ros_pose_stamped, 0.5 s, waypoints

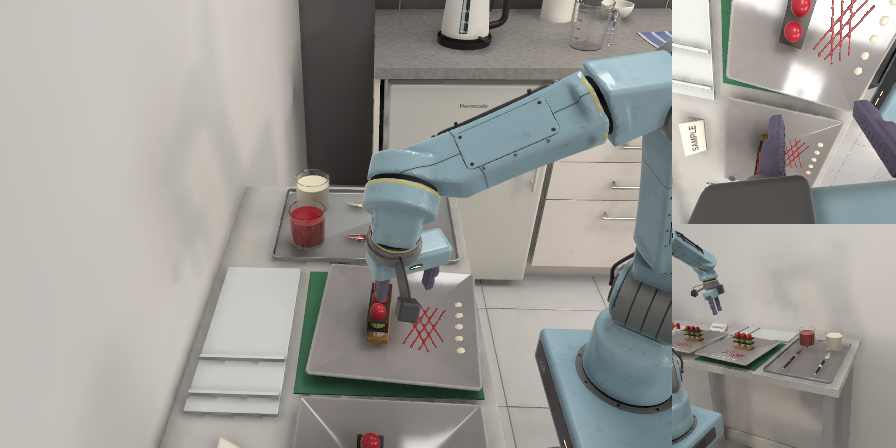R 484 104 178, 8 -19 -98, -92 -39 0, 60. Camera 507 718 728, 6 -81 -58, -100 -6 -2
pose: {position: {x: 0.4840, y: 0.1040, z: 0.1783}, orientation: {x: 0.831, y: -0.547, z: 0.084, w: 0.058}}
gripper: {position: 0.0595}

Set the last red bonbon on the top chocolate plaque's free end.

pose: {position: {x: 0.4811, y: 0.1146, z: 0.1864}, orientation: {x: 0.831, y: -0.547, z: 0.083, w: 0.057}}
